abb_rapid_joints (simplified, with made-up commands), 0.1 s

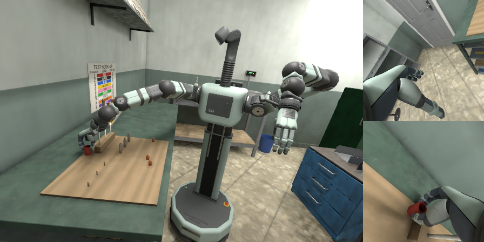R joints 103 -1 -49 52 -18 -39 83, 636 -463 41, 0 0 -100, 24 -97 0, 22, tips 13 21 105, 20 56 105, 6 56 105, -8 34 55. L joints 152 49 51 110 66 -8 -33, 504 267 242, 0 0 -100, -100 0 0, 81, tips 13 10 103, 18 -89 104, 3 -89 105, -11 -90 102. Torso joints 705. Base. Camera 1077 158 455, -87 -35 -34, -41 91 11
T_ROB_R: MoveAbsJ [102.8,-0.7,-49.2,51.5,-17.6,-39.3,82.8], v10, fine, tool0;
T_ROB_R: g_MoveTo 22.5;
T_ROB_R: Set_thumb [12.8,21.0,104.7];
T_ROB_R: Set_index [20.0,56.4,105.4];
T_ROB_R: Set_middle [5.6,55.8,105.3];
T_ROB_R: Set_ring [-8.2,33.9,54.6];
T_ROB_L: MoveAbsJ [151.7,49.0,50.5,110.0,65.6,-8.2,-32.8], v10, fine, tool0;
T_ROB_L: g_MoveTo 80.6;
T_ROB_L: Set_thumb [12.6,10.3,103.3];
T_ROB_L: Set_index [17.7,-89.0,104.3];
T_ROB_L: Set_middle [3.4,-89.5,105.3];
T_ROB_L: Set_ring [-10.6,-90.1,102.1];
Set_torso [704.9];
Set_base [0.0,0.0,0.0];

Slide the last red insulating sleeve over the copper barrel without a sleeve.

T_ROB_R: g_MoveTo 6.7;
T_ROB_R: Set_thumb [13.6,32.2,101.6];
T_ROB_R: Set_index [18.9,51.6,103.7];
T_ROB_R: Set_middle [4.6,50.7,103.2];
T_ROB_R: Set_ring [-8.2,33.8,52.1];
Set_base [-0.2,-0.1,0.0];
